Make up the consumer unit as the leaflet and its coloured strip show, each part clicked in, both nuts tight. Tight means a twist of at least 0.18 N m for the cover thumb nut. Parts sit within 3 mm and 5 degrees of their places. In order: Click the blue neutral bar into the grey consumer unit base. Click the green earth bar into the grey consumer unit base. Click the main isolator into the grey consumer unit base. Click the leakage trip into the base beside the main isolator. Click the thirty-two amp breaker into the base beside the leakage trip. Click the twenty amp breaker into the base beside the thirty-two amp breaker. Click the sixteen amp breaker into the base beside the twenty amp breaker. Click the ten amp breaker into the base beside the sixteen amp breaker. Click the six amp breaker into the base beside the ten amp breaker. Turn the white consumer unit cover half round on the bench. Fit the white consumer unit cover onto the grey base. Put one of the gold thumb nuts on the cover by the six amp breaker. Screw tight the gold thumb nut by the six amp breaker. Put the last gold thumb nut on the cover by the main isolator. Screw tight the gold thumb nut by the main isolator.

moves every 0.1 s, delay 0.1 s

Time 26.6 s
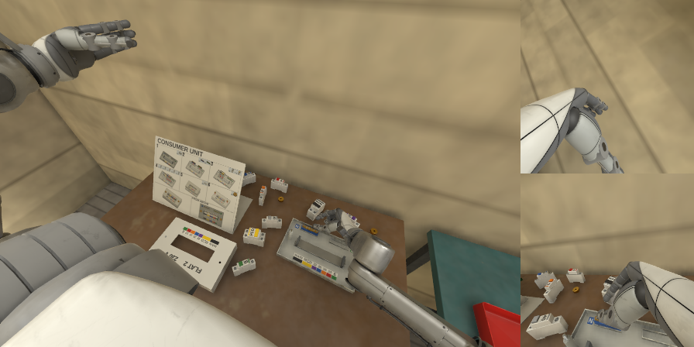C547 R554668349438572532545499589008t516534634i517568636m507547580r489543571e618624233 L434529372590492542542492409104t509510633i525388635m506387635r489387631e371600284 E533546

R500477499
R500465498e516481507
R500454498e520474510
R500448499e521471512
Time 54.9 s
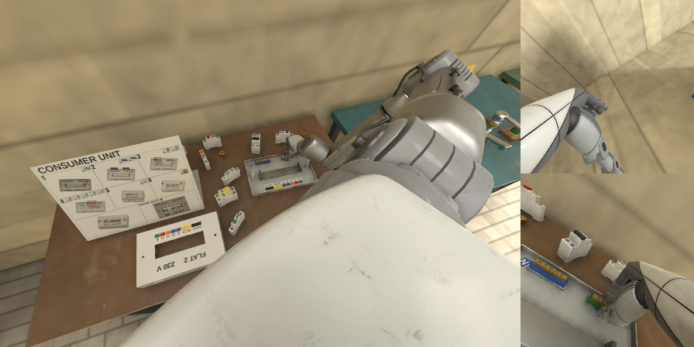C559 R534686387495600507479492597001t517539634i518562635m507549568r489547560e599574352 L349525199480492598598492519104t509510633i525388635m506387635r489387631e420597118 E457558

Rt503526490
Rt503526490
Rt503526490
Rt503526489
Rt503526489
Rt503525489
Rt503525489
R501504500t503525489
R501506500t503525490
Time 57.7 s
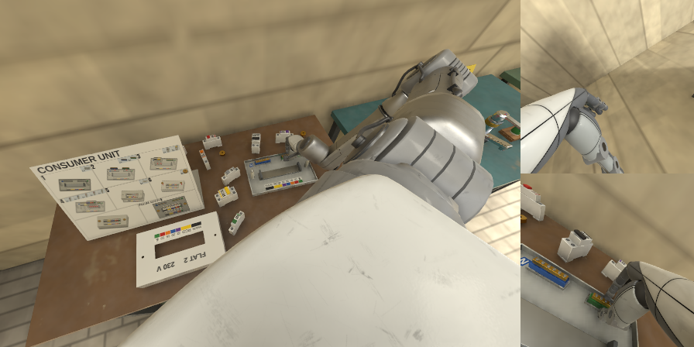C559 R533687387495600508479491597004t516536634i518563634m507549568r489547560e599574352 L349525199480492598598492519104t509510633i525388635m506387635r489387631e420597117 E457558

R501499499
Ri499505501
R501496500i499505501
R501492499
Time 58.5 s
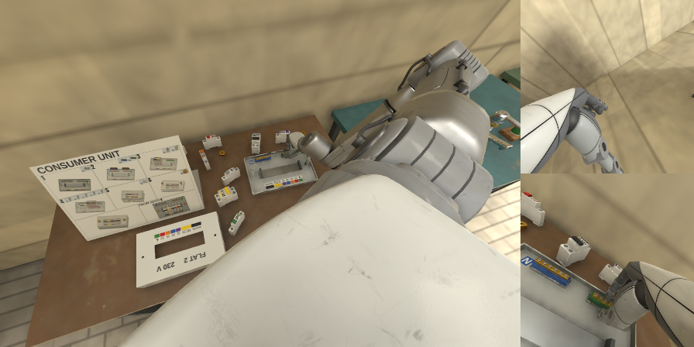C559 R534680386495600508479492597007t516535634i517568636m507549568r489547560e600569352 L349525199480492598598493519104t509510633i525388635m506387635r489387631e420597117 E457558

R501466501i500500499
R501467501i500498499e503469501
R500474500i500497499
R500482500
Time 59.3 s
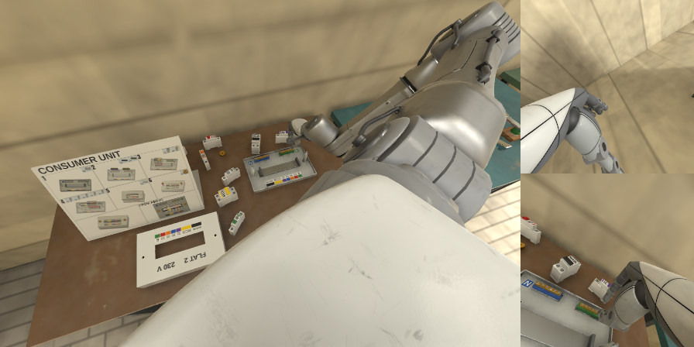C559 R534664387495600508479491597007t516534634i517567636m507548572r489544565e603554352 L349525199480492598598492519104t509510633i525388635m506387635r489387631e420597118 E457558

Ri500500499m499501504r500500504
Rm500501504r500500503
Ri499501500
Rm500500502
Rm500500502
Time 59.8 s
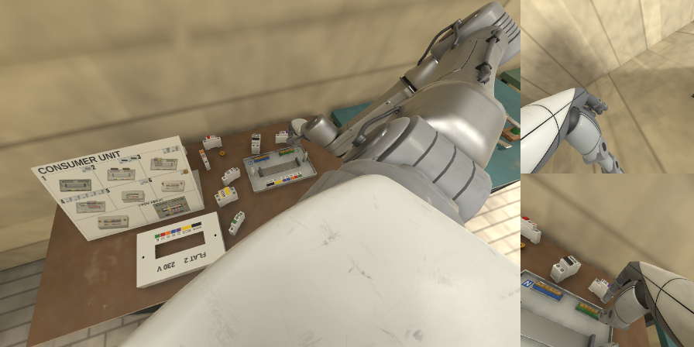C559 R534664387495600508479491597008t516534635i516568636m507547579r489544571e603554352 L349525199480492598598492519104t509510633i525388635m506387635r489387631e420597118 E457558

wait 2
R495500503500501502500t500498500i500501500
R488500507499503504500t499495500i500505500
R478500512497506507500t499492500i500508500
R469500517496508510500t499490500i500510500
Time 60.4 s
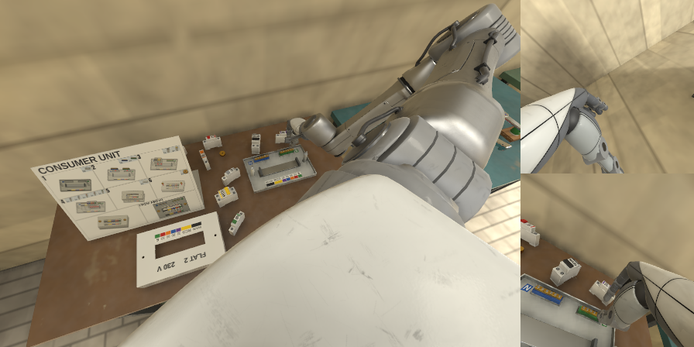C559 R531664388492599507481491598011t515532635i516570636m507547580r489544571e602555353 L349525199480492598598493519104t509510633i525388635m506387635r489387631e420597118 E457558

R462500521496509512500t499489500i500511500
R459500522496510513500t498489500i499511500
R461500520497510513500t498489500i499510500e482521510
R466499518498509512500t498489499i500510499
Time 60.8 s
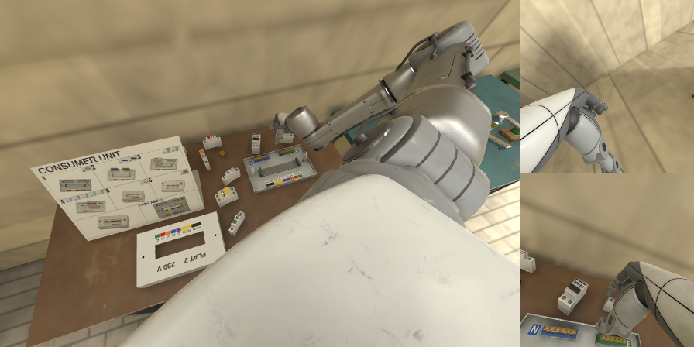C559 R514664397476597503496496600031t513519635i516584636m507547580r489544571e596564356 L349525199480492598598492519104t509510633i525388635m506387635r489387631e420597117 E457558

R475499513499507509500t498490499i500510500
R485499507500504505500
R493499503501502502500
R498500500500501501500
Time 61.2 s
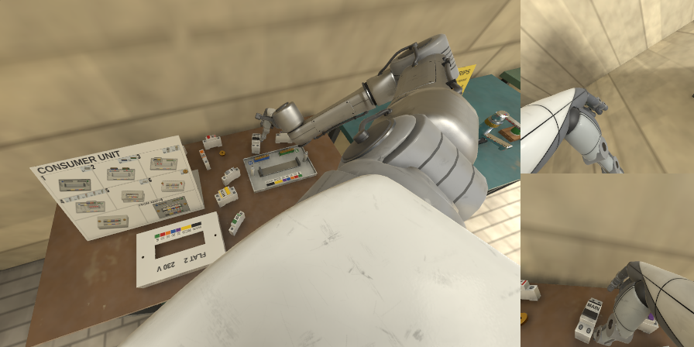C559 R502664403464593503506499600050t511506634i516596636m507547580r489544571e591570359 L349525199480492598598492519104t509510633i525388635m506387635r489387631e420597117 E457558

R501500500
hold
hold
hold
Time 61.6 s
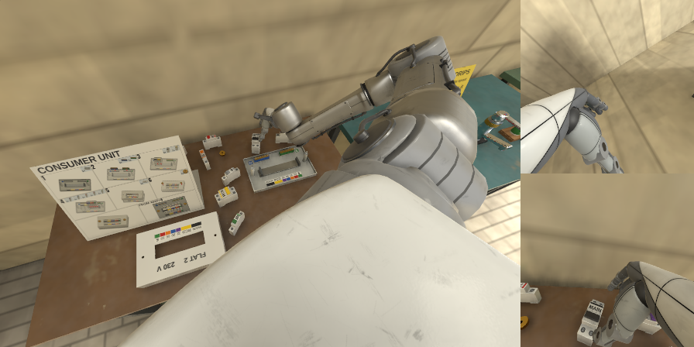C559 R502664403463593504507499600051t511505634i516597636m507547580r489544571e591570359 L349525199480492598598492519104t509510633i525388635m506387635r489387631e420597117 E457558

R498506499t501504500i501498500
R495513500t501507500i500495500
R492519501501501500500t501510501i500492500
R491523500t502510501i500490500
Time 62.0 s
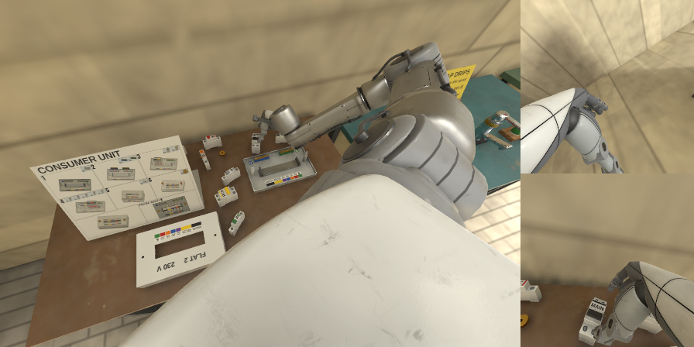C559 R500668403463593504507499600044t512510634i516593636m507547580r489544571e590573359 L349525199480492598598492519104t509510633i525388635m506387635r489387631e420597117 E457558

R492520500t501510500i500490500e489517501
R495513500t501508500i500490500
R498506500t501507500i500489500
Rt499494500i500494500
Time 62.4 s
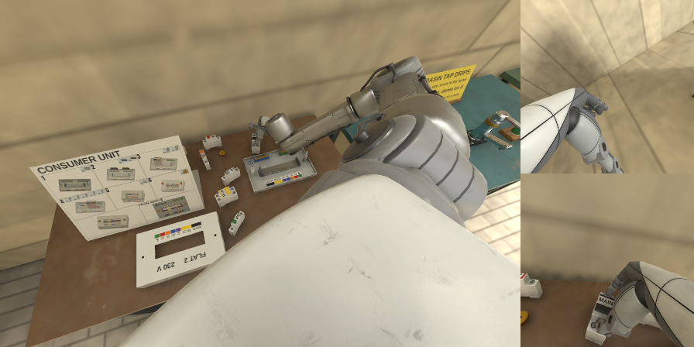C559 R497675403463593504508498600026t514521634i516580636m507547580r489544571e585580359 L349525199480492598598492519104t509510633i525388635m506387635r489387631e420597117 E457558

Rt500500499i501496499
Rt500509498i501491498m500500498r500500498
Rt501516497i502485496m500500496r500500497
Rt501517497i502484496r500500497
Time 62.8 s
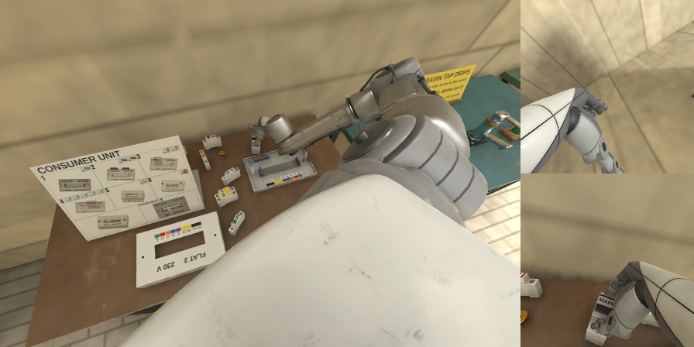C559 R497675403463593505508498600026t514520634i517576635m507547579r489544570e585581359 L349525199480492598598492519104t509510633i525388635m506387635r489387631e420597117 E457558

Rt501518497i502482496m500500497r500500497
Rt501517497m500500497r500500497
Rt501517497m500500497r500500497
Rt501518497m500500497r500501497
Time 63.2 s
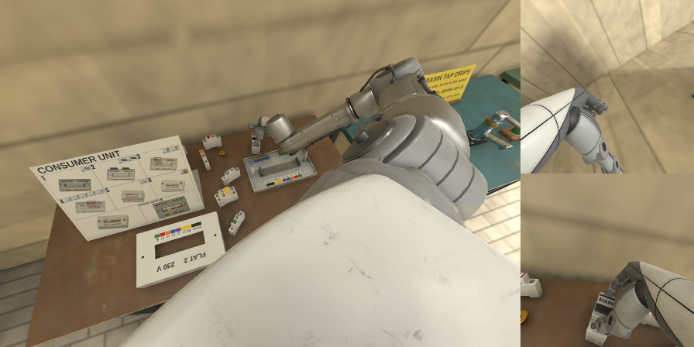C559 R497675403463593505508498600025t514521634i517576635m507547574r489544566e585581359 L349525199480492598598492519104t509510633i525388635m506387635r489387631e420597117 E457558

Rt501518497m500500497r500501497
Rt501518497m500500497r500501497
Rt501518497m500500497
Rt501518496m500500497r500501498
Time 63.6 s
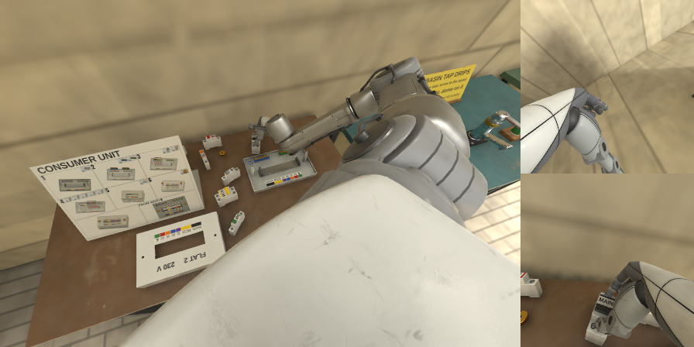C559 R497675403463593505508498600025t514521634i517576635m507547571r489545562e585581359 L349525199480492598598492519104t509510633i525388635m506387635r489387631e420597117 E457558

R500498499t501521495i502480494m500501498
R500494499t502528493i504473491r500501499
R501488498t502528493i504472491
R503481494500499500500t502530492i504471490
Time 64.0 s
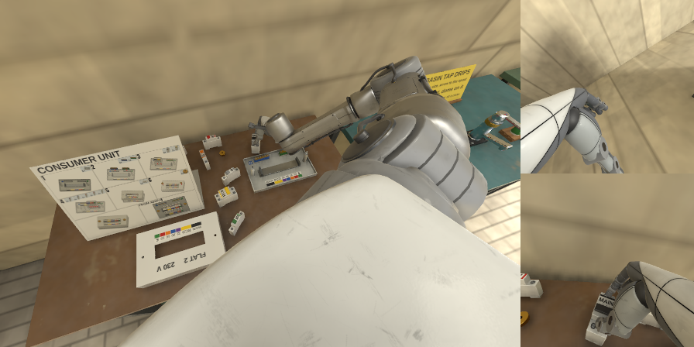C559 R497674403463593505508498600025t514521634i517575635m507548568r489546560e585580359 L349525199480492598598492519104t509510633i525388635m506387635r489387631e420597117 E457558

R504476487500497500500t503530492
R507475477500495500500t502530492
R509478469500493500500t502530492
R511482462500492500500t502530492e517478494
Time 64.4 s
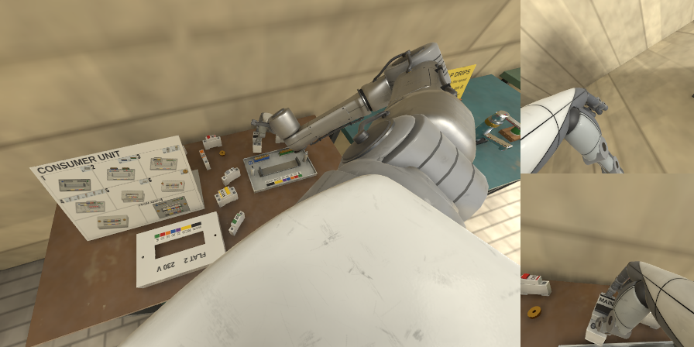C559 R499664396463593503503498600025t514521634i516575635m507548568r489546560e590573358 L349525199480492598598492519104t509510633i525388635m506387635r489387631e420597117 E457558

R512485457499491500500t502530492e516479493
R513487455499490501500t502530491e517480491
R513488456500490501500t502530491
R512489460500491500500t502530492
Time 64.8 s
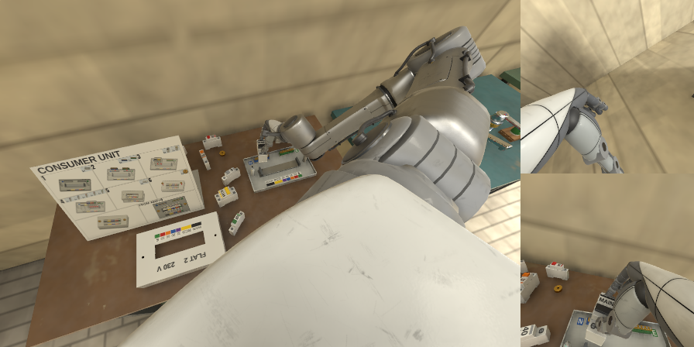C559 R504658378463593498489498599024t514521634i515575635m507548568r489546560e598565355 L349525199480492598598492519104t509510633i525388635m506387635r489387631e420597117 E457558

R510491466499492500500t502530492
R507493475499494500500t501530492
R504496484t501530492
R502498493499498500500t501530492
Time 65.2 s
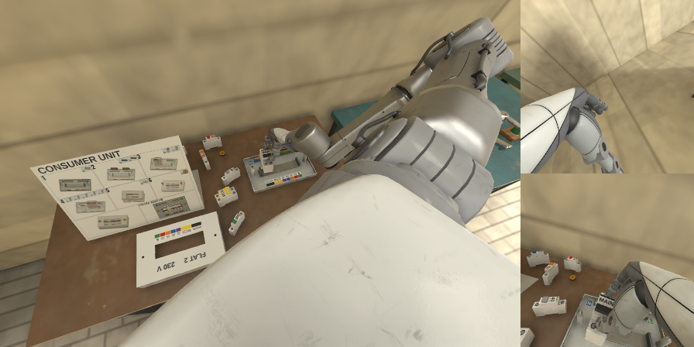C559 R508654365463593495479498598025t514521634i516575635m507548568r489546560e603560352 L349525199480492598598492519104t509510633i525388635m506387635r489387631e420597118 E457558

R501499498t501530492
Rt501530492i505471490
Rt501530492
Rt501530492
Rt501530492
Rt501530492
Rt501530492
Rt501530492
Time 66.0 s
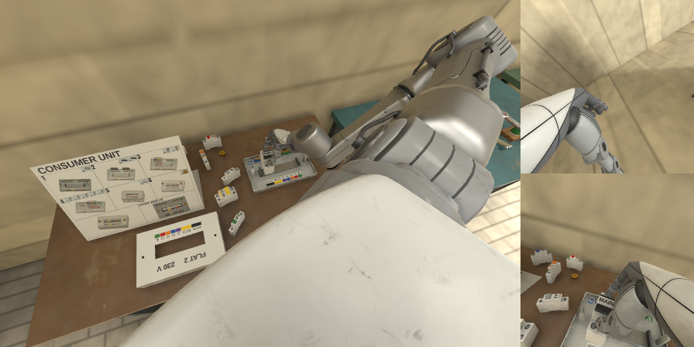C559 R508654364463593493478498598025t514521634i516575635m507548568r489546560e603559352 L349525199480492598598492519104t509510633i525388635m506387635r489387631e420597117 E457558

R500499502500499500500t500530492
R500499506500497501500t500530492
R500500508500496501500t500530492
R501500508500496501500t500530492
R500499508500496501500t500530492
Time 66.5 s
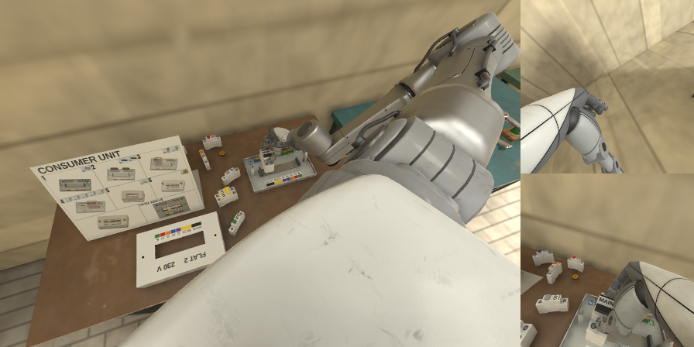C559 R508654366463592492475498597025t514521634i516575635m507548568r489546560e603558352 L349525199480492598598492519104t509510633i525388635m506387635r489387631e420597117 E457558

R500498506499496501500t500530492
Rt500530492
R501499501t500530492
Rt500530492
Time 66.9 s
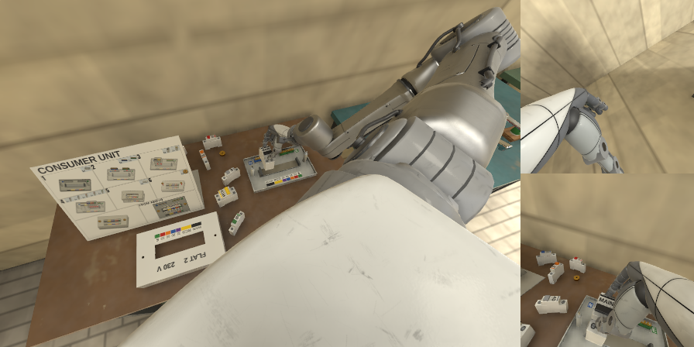C559 R508654368462592489470499595025t514521634i516575635m507548568r489546560e604556351 L349525199480492598598492519104t509510633i525388635m506387635r489387631e420597117 E457558

Rt500530492
Rt499530492
Rt499530492
Rt499530492
Rt499530492
Rt499530492
R501502500t499530492i505470490
R501507501t499530492
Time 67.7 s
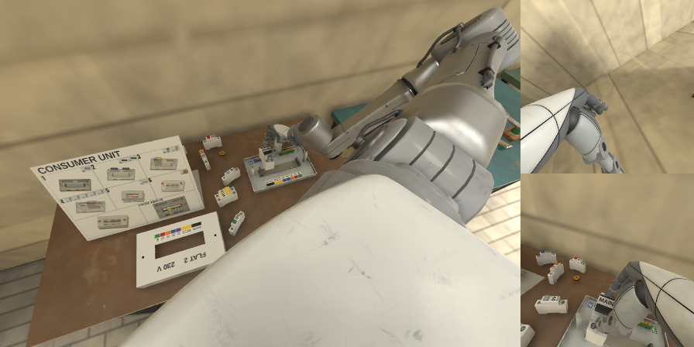C559 R508655369462592489470499595025t514521634i516575635m507548568r489546560e604556351 L349525199480492598598492519104t509510633i525388635m506387635r489387631e420597117 E457558

R501516503498500499500t499530492
R501523504497500498500t499530492
R500528504496500498500t499530492e491518505
R499529504495500498500t498530492
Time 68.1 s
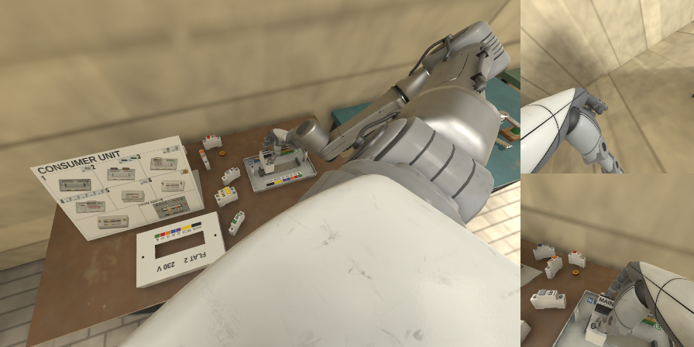C559 R508663370464592486470502595025t514521634i516575635m507548568r489546560e603561352 L349525199480492598598492519104t509510633i525388635m506387635r489387631e420597117 E457558

R498523502t498530492
R499515500t498530492
R500509500500500500500t498530492
R501505499t498530492
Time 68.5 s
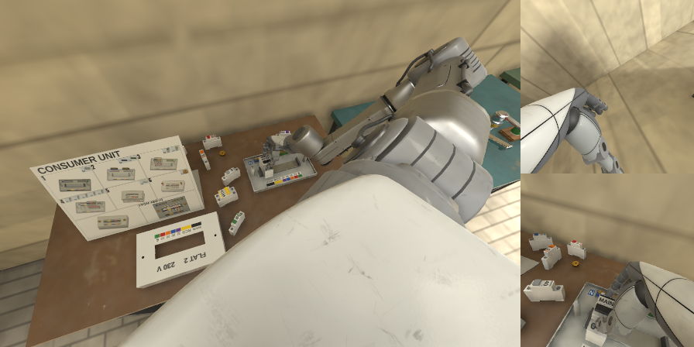C559 R508672370465592482470507595025t514521634i516575635m507548568r489546560e600568353 L349525199480492598598492519104t509510633i525388635m506387635r489387631e420597117 E457558

R501503498t498530492
R501501498t498530492
R501501497t498530492
R501501496501500500500t498530492
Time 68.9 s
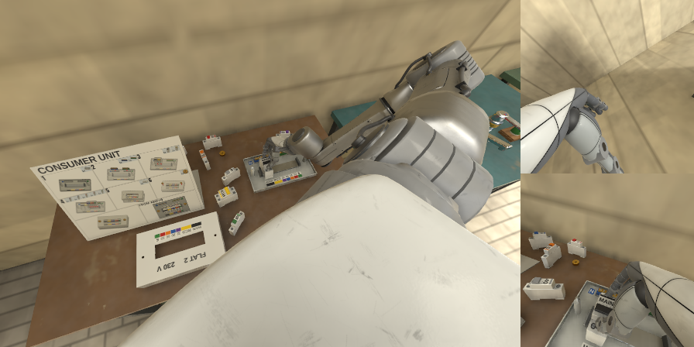C559 R508673370465592482470507595025t514521634i516575635m507548568r489546560e600570353 L349525199480492598598492519104t509510633i525388635m506387635r489387631e420597117 E457558

R502501496502500501500t497530492
R501500496502500501500t497530492
R501500496503500501500t497530492
R501501496504500501500t497530492
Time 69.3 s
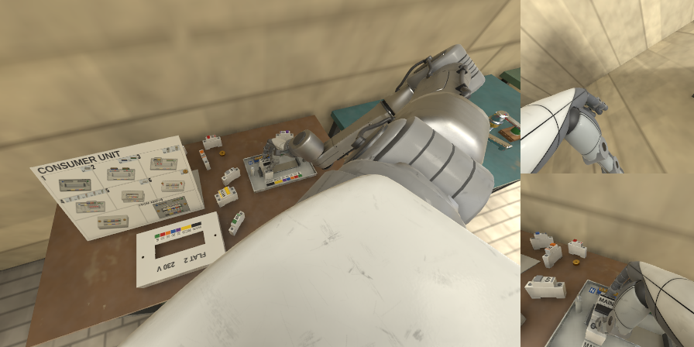C559 R508674369464592485470504595025t514521634i516575635m507548568r489546560e600571352 L349525199480492598598492519104t509510633i525388635m506387635r489387631e420597117 E457558

R501501497503500501500t497530492
R501501498502500501500t497530492
Rt497530492
R500501499t497530492
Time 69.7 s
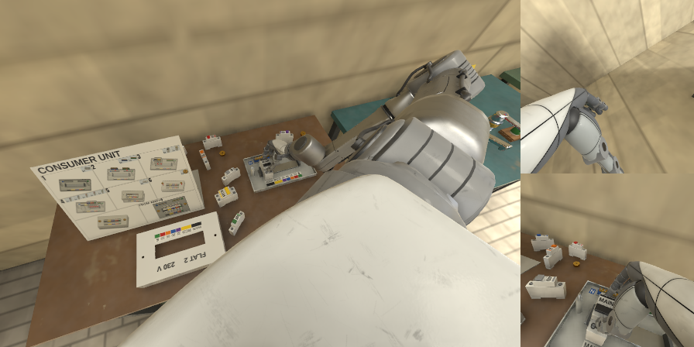C559 R508674368463592490470498595025t514521634i516575635m507548568r489546560e602573350 L349525199480492598598492519104t509510633i525388635m506387635r489387631e420597118 E457558

R500501499500500500500t497530492
Rt497530492
R500502499t497530492
R500504499t496530492
R501507500t496530492
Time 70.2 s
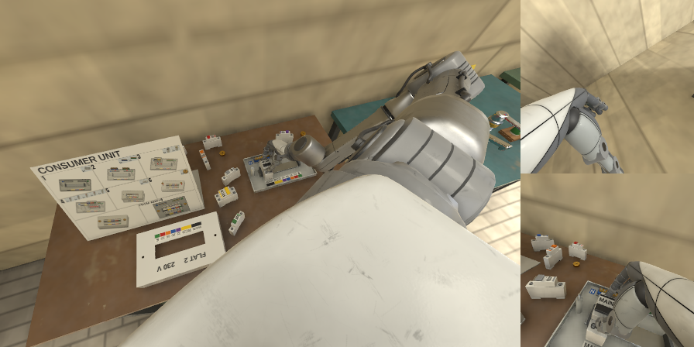C559 R508674368463592490470498595025t514521634i516575635m507548568r489546560e602573350 L349525199480492598598492519104t509510633i525388635m506387635r489387631e420597118 E457558

R501511500t496530492
R501514500t496530492
R501515500t503530492i505471491
R501515500t503530492
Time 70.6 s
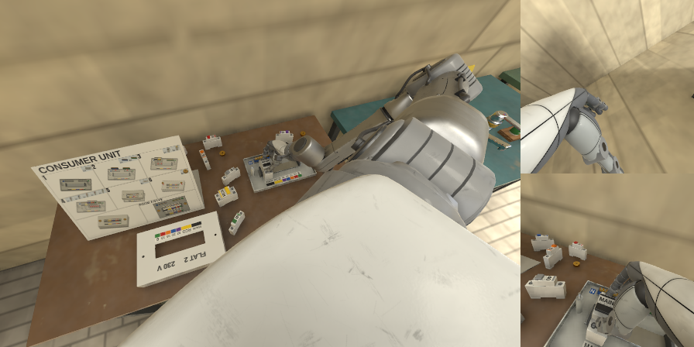C558 R508675369462592490470498595024t514521634i516575635m507548568r489546560e601575351 L349525199480492598598492519104t509510633i525388635m506387635r489387631e420597118 E457558

R501511500t503530492
R501508500t503530492
R500507500t503530492
Rt503530492
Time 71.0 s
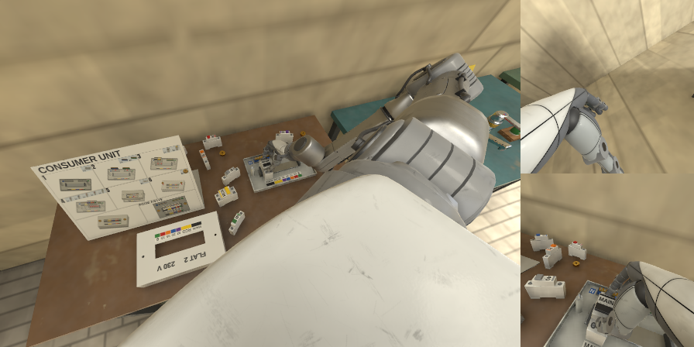C559 R508674369462592490470498595024t514521634i517575635m507548568r489546560e602574350 L349525199480492598598492519104t509510633i525388635m506387635r489387631e420597118 E457558

Rt503530492
Rt503530492
Rt503530492i504471490
R500505500500500500500t503530492
R500504500t503530492
R500504500t503530492
Rt503530492
Rt503530492
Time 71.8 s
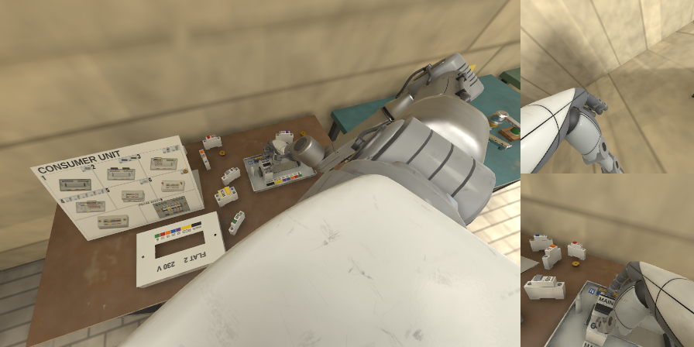C559 R508674369462592490471498596025t514521634i517575635m507548568r489546560e602574350 L349525199480492598598492519104t509510633i525388635m506387635r489387631e420597118 E457558

Rt503530492
Rt502523495i502478494
Rt501508499i501492499
R500503500t500499500i501500500
R500502500i501501500
hold
Rt500499500i500501500
R500500499t500498500i500502500
R501496500t499494500i499508500m500499503r500499503e499495502
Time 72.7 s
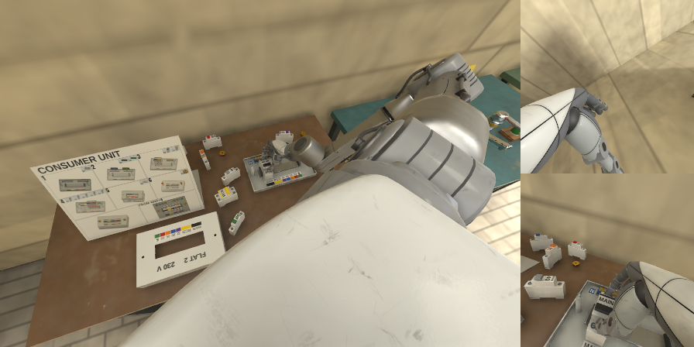C559 R508675368462592490470498596028t513519634i518578636m507548568r489546560e602574350 L349525199480492598598492519104t509510633i525388635m506387635r489387631e420597118 E457558

R502491500t498491500i499511500m500499507r500498506e500490503
R501484500500498501500t498491500i499512500m500498508r500497507
R500480499500495501500t499491500i500511500m500500507r500499506
R495482496500490502500t499494500i500508500m500500505r500500505
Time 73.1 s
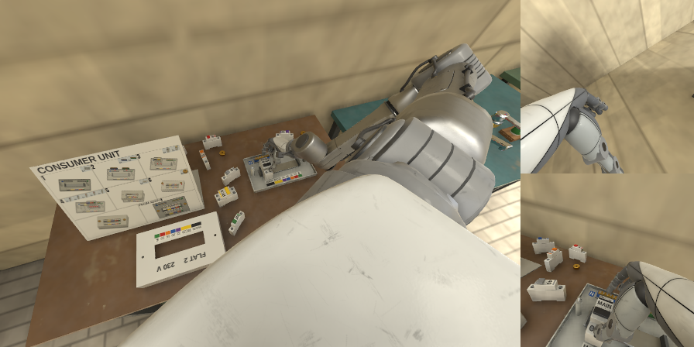C559 R508668368462592489467498594046t512508634i517593636m507546577r489543568e603568351 L349525199480492598598493519104t509510633i525388635m506387635r489387631e420597117 E457558

R488486494499484503500
R481493491497477504500t500499500
R477498489496473504500
R475501488496471504500
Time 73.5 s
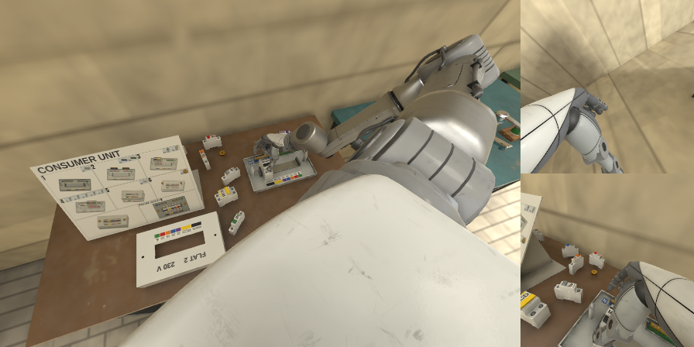C559 R502665365463590477444498583051t511504634i517597636m507547580r489544571e603566351 L349525199480492598598492519104t509510633i525388635m506387635r489387631e420597117 E457558

R474501488496470504500
R474502488495470504500
R473502488495471503500
R471501488495470502500
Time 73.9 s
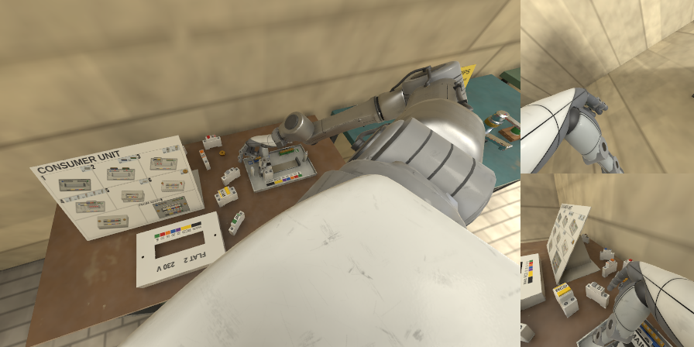C559 R491665358473586456414499551051t511504634i517597636m507547580r489544571e599578350 L349525199480492598598493519104t509510633i525388635m506387635r489387631e420597117 E457558

R471501488494470502500
R471501487494471501500
R471501486494471500500
R471501486494471500500
